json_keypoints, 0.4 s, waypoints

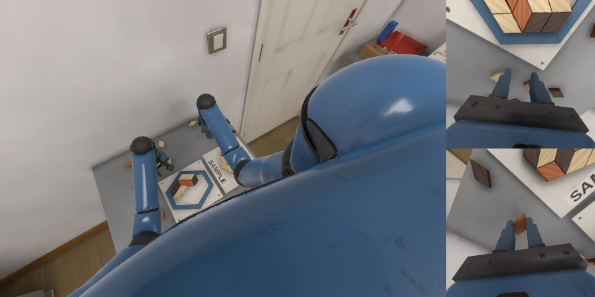R 514 -252 63, 0 0 -100, -73 68 0, 26. L 474 32 56, -1 0 -100, -27 96 0, 40. Base. Camera 83 -37 809, 38 -26 -89, -57 -82 0
{"right": {"points": [513.8, -252.1, 183.0, 531.1, -268.2, 63.1, 497.2, -236.6, 62.9]}, "left": {"points": [474.6, 31.8, 176.2, 465.7, 61.2, 56.3, 482.2, 3.1, 56.1]}, "base": [0.0, 0.0, 0.000]}

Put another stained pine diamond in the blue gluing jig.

{"right": {"points": [410.6, -150.6, 182.1, 427.6, -163.5, 62.1, 393.5, -138.2, 62.0]}, "left": {"points": [570.4, 116.3, 176.4, 555.4, 142.6, 56.4, 584.4, 89.7, 56.4]}, "base": [0.0, 0.1, 0.000]}
